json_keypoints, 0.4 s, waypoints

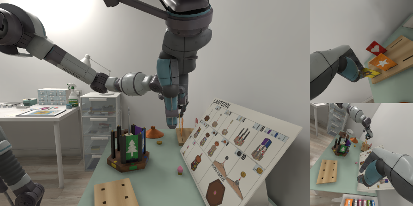R 719 -401 284, 0 0 -100, 26 97 0, 3, tips 22 41 153, 24 75 155, 9 54 93. L 886 254 118, 13 36 -92, -99 0 -14, 0, tips 22 -45 153, 26 -63 155, 9 -55 79. Base. Camera 657 -726 371, 7 98 -18, 100 -7 2
{"right": {"points": [718.2, -400.7, 404.2, 715.7, -412.1, 284.2, 721.7, -389.4, 284.2], "thumb": [21.6, 41.0, 152.9], "index": [23.9, 75.4, 155.2], "middle": [8.8, 54.2, 93.1]}, "left": {"points": [869.6, 210.1, 228.7, 875.6, 253.9, 116.7, 895.4, 253.8, 119.5], "thumb": [21.8, -45.3, 153.3], "index": [26.2, -62.6, 154.5], "middle": [8.7, -55.1, 78.8]}, "base": [0.0, 0.0, 0.000]}

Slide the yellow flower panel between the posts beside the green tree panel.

{"right": {"points": [717.7, -400.7, 404.7, 715.3, -412.3, 284.7, 721.4, -389.4, 284.7], "thumb": [21.4, 40.1, 153.0], "index": [24.0, 76.0, 155.0], "middle": [8.8, 54.2, 93.2]}, "left": {"points": [818.4, 182.7, 279.0, 820.2, 227.4, 167.2, 839.9, 229.2, 170.0], "thumb": [22.5, -60.7, 148.3], "index": [27.2, -52.3, 150.3], "middle": [8.7, -55.1, 78.6]}, "base": [0.1, 0.0, 0.000]}
